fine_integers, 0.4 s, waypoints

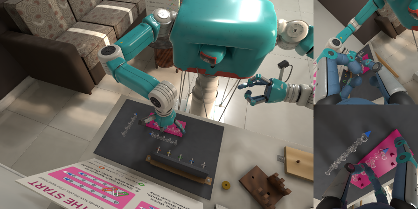R 495 -154 23, -4 0 -100, -100 9 4, 0, tips 0 -4 121, 76 0 122, 0 6 122, -76 0 122. L 368 91 182, -11 -98 -16, -99 10 6, 6, tips 0 0 123, 19 0 91, 0 -19 91, -19 0 91. Base. Camera 831 -58 649, -56 -21 -80, -27 96 -6
49457,-15399,2285,21027,-22983,-457,0,0,-397,12146,7602,0,12159,0,610,12153,-7587,0,12196,36793,9132,18161,12736,-13359,10155,558,0,-38,12295,1913,0,9052,0,-1936,9131,-1913,0,9052,0,0,0

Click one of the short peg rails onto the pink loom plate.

49500,-15395,2216,21034,-22977,-452,575,0,-1209,12294,9002,0,11359,0,1160,12253,-9059,0,11260,36836,9129,18137,12736,-13360,10156,588,0,-17,12307,1924,0,9045,0,-1948,9124,-1924,0,9045,12,1,-2
